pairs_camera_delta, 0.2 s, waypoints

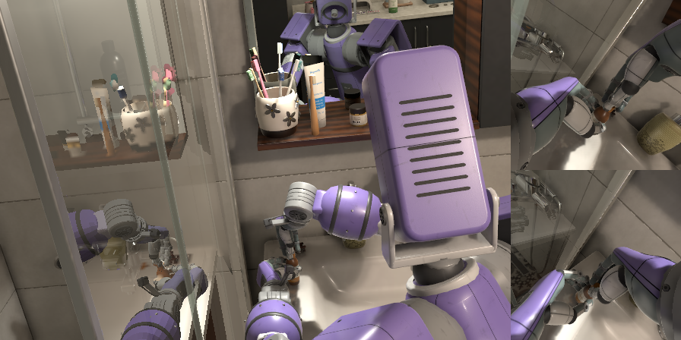R 83 208 1524, 12 90 43, -27 -38 88, 8, tips 16 36 123, 21 56 125, 3 63 126, -12 54 122. L 88 246 1542, 63 -8 77, 76 25 -60, 25, tips 16 -25 124, 22 -65 126, 4 -65 126, -12 -60 121. Camera 938, -12 -90 -42

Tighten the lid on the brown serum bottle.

R: position x=-1 y=+0 z=+2 rotation rx=+2.6 ry=+20.1 rz=+9.2 grip=-8 thumb thumb_x=+1 thumb_y=+16 thumb_z=-5 index index_x=-1 index_y=-8 index_z=-3 middle middle_x=+1 middle_y=-11 middle_z=-5 ring ring_x=+0 ring_y=+1 ring_z=+0 | L: position x=-1 y=+0 z=+0 rotation rx=+0.1 ry=+0.0 rz=-0.1 grip=-15 thumb thumb_x=+1 thumb_y=-38 thumb_z=-15 index index_x=-2 index_y=+22 index_z=-8 middle middle_x=+0 middle_y=+11 middle_z=-4 ring ring_x=+0 ring_y=+6 ring_z=-2
